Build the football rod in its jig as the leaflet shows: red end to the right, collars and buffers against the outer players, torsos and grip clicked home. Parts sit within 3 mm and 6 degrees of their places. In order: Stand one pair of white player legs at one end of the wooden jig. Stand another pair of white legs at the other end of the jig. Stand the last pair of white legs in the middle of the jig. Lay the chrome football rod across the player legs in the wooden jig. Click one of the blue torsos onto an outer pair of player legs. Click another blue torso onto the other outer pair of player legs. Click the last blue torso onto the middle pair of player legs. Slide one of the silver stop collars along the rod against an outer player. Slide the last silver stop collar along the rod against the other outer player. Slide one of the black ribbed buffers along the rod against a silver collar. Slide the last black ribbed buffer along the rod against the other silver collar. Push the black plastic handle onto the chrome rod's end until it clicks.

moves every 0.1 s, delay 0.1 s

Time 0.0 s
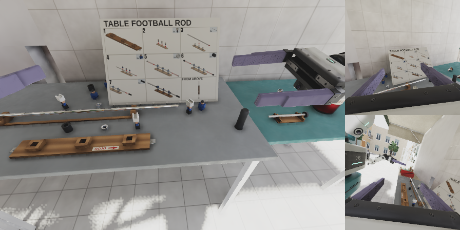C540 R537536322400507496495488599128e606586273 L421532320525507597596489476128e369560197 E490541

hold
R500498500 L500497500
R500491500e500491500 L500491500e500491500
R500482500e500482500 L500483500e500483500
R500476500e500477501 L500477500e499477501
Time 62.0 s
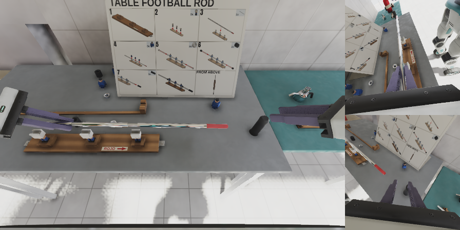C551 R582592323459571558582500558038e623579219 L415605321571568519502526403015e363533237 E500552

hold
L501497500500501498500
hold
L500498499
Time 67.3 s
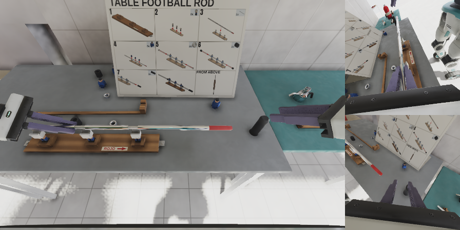C551 R582592323459571558582500558038e623579219 L415610321576563517500526403015e374573235 E500552

hold
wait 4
L500497500
hold
hold
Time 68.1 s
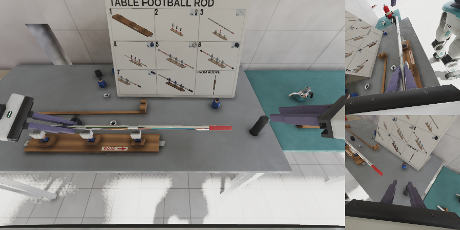C551 R582592323459571558582500558038e623579219 L415610321576563517500526403015e374573235 E500552

hold
L500500499500501498500
L500502499
L501505499500500498500
L501506500
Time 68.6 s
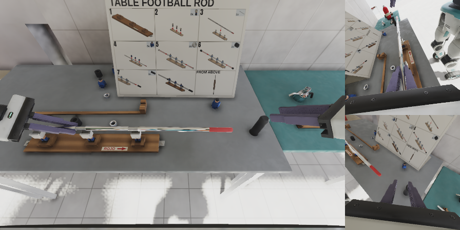C552 R582592323459571558582500558038e623579219 L415611321577562516499526403015e375574236 E500552

L500506500500500498500
L500503500
L500500500
hold
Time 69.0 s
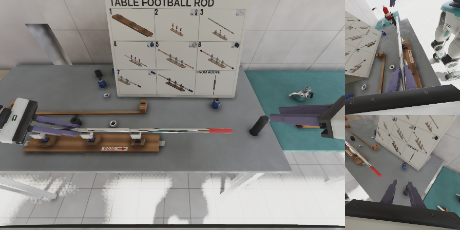C552 R582592323459571558582500558038e623579219 L415614321577561516500526403015e375575236 E500552

hold
hold
hold
L500499500
L500500500
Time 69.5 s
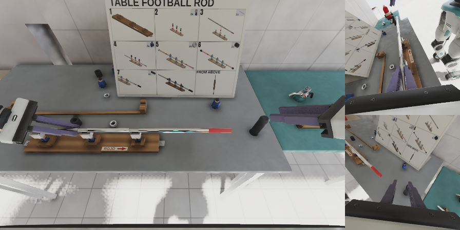C551 R582592323459571558582500558038e623579219 L415614321577561516500526403015e375575236 E500552

L500502500500499499500
L500503500
L500503499
L501503499
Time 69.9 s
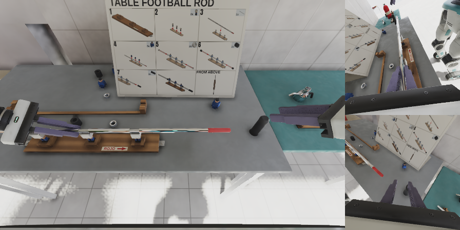C551 R582592323459571558582500558038e623579219 L415616321577562517500526403015e376575236 E500552

L500504500
L500504500
L500505499
L500506499
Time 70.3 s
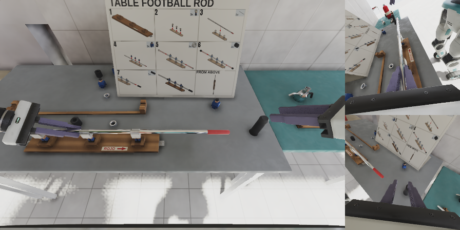C551 R581592323459570558582500558038e622579219 L415617321577561517500526404015e376576236 E500552

hold
L499506499
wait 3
L499504499
L499501499
L499498499
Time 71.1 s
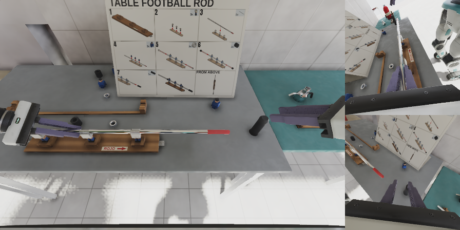C551 R581592323459570558582500558038e622579219 L415616321578561517500526403015e376576236 E500552

L499494499
hold
L500496501
L500500500
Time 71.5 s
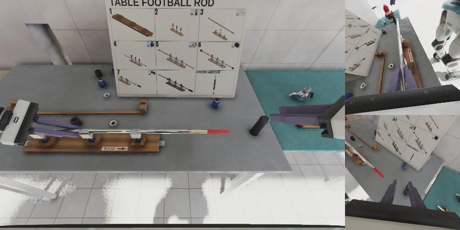C551 R581592323459571558582500558038e623579219 L415616321577562516500525403015e375575235 E500552

L500502500
L500503500
L500504500
L500505500
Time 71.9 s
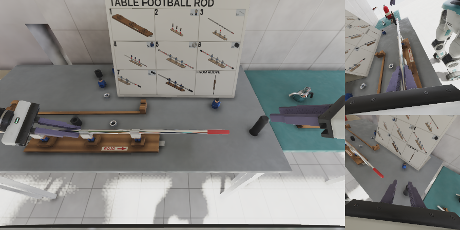C551 R581592323459570558582500558038e622579219 L415616321578561516500526403015e376576236 E500552

L499506500
L499507499
hold
hold
hold
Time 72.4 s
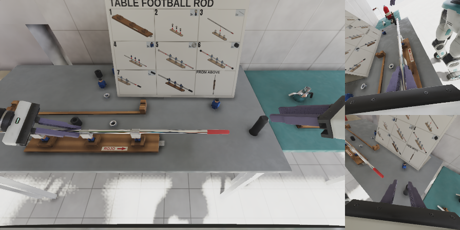C551 R581592323459570558582500558038e622579219 L415616321578561517500527404015e376576236 E500552

hold
L499504499
L499501499
L500498499
L500494499
L501494500
L501496501
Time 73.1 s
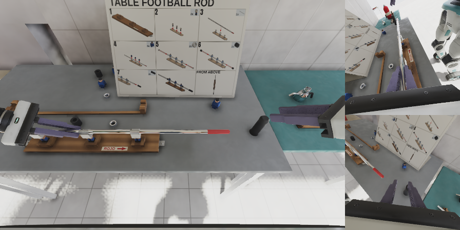C552 R582592323459571558582500558038e623579219 L415616321577562517501525403015e375575235 E500552

L501500500
L500502500
L500503500
L500504500
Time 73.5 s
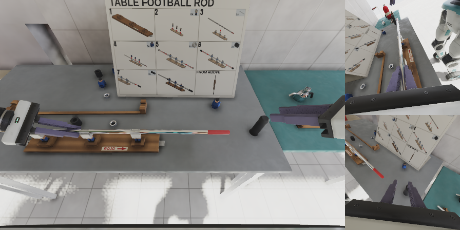C551 R582592323459571558582500558038e623579219 L415617321578561516500525403015e376576236 E500552

L500504500
L500504500
hold
hold
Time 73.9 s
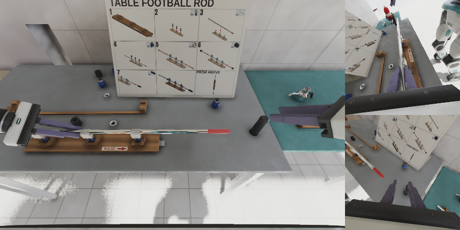C551 R581592323459570558582500558038e622579219 L415617321578560517501526403015e376576236 E500552

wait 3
L499499500500500499500
hold
hold
L500499500
hold
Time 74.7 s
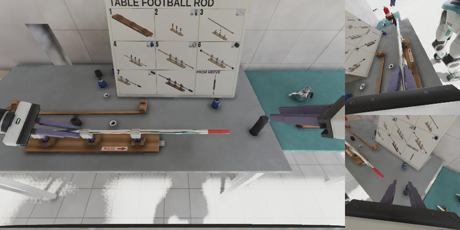C551 R581592323459571558582500558038e623579219 L415617321579560516500526403015e376576236 E500552

hold
hold
hold
L500500500500500500515
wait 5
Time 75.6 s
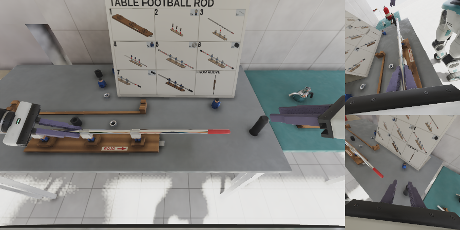C551 R581592323459571558582500558038e623579219 L415617321578560516500526403015e376576236 E500552

hold
hold
R499501501500500500516
R497503505500499500500 L498499498500500501500
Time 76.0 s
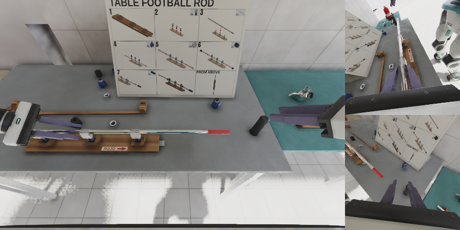C551 R581592323459571558582500558038e622579219 L415617321579560517500526403030e376576236 E500552

R494506511500497500500 L496497497499500502500
R489511519500496500500 L493490496499499502500
R484516526500495500500 L492483496500498501500
R480519533500493500500 L492479498499496502500
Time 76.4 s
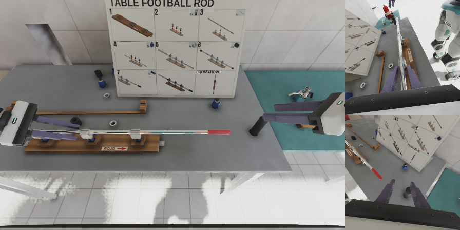C551 R577596330456571556579500561054e624578227 L413614320577562517501525403030e374573234 E500552

R478522538500492500500e490508541 L494479500498494503500
R478523540500493500500e482514542 L499481504497490504500
R476523539501493500500e478514541 L503482506497486504500
R476523539501492500500e475512541 L505484507497484505500
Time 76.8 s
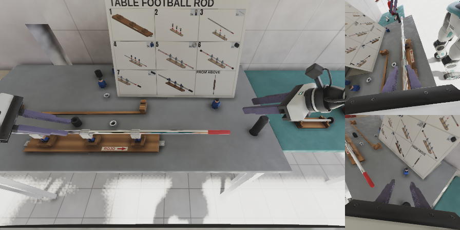C551 R568606346450571550571501570054e617582246 L411605320571566524512522403030e370567229 E500552

R477522538501492500500e473509540 L506486508496483504500
R480520535501493500500 L507487507496483503500
R483517529500495500500 L506488505497482502500
R487512520500497500500 L505489503497482500500
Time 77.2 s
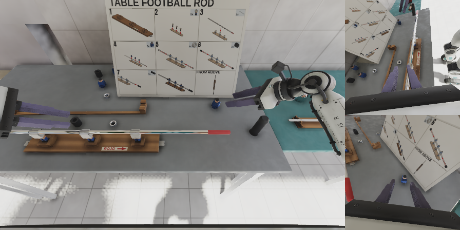C551 R558616362444571544562501578054e606584262 L414599323558572537536519408030e368563224 E500552

R492507512501498499500 L505491502497482498500
R496503506 L505493501496482497500
L505494499496483496500
L504495498496483495500
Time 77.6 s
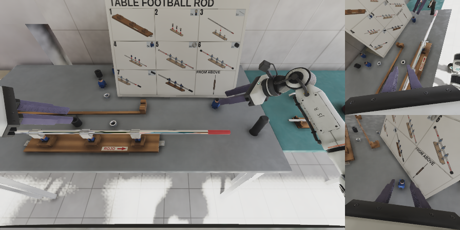C551 R555618367444571542560500580054e604584265 L416595324548573548560513421030e368563220 E500552

L504497497496484494500
L503498497497486494500
L502498497497488495500
L502499497497491496500
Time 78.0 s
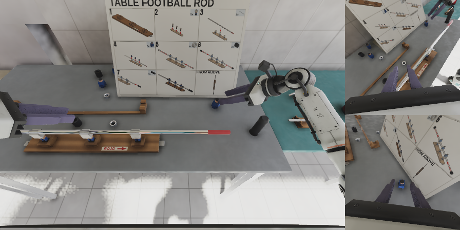C551 R555618367444571542560500580054e604584265 L418593323542572555578503437030e370566216 E500552

L501499499499495498500
L501500500499498499500
hold
L500500500500500500500
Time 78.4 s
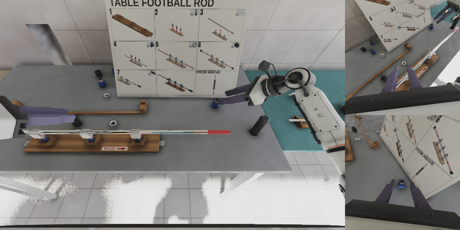C551 R555618367444571543560500580054e604584265 L418593323540572556582499443030e370567216 E500552

hold
R500501500
R498505502
R495510504
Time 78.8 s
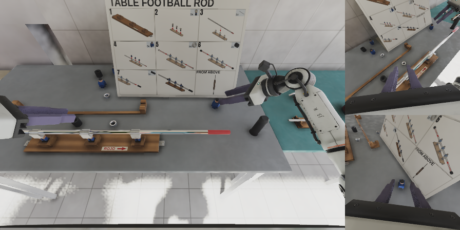C551 R555619367444571543560500580054e603585265 L418593323540572556582499443030e370567216 E500552

R492516505500499501500
R490519506
R490518507
R492514506
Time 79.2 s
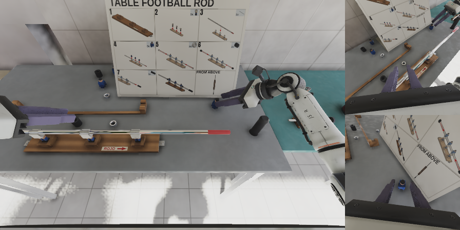C551 R552626369443571542559501580054e599586267 L418593322540572556582499443030e370567216 E500552

R495509504
R497506502
R498503501
hold
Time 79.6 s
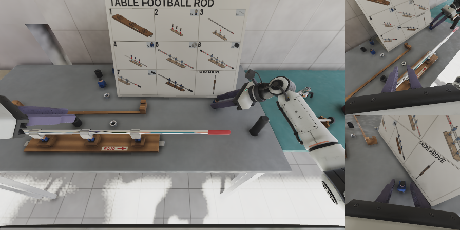C551 R549630371443571542559500580054e597587268 L418593322540572556582499443030e370567216 E500552

hold
R500500500500500500460
R500500500500500500460
R500500500500500500460
hold
R500500500500500500460
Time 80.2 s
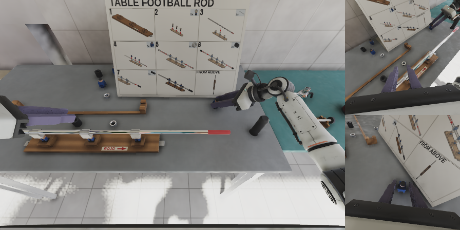C551 R549630371443571542560500580023e597587268 L418593322540572556582499442030e370567216 E500552

R500500500500500500476
R500499500
R500496500
R499492499
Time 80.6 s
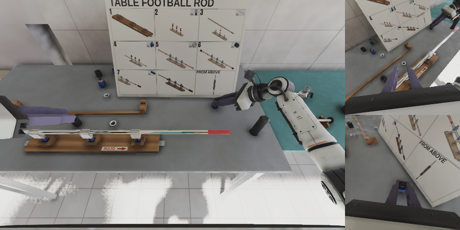C551 R549629371443571542560500580023e597587268 L418593322540572556582499442030e370567216 E500552

R493487496500499500500
R486484492500497500500
R477483486500494500500
R468484482500493500500e495504499
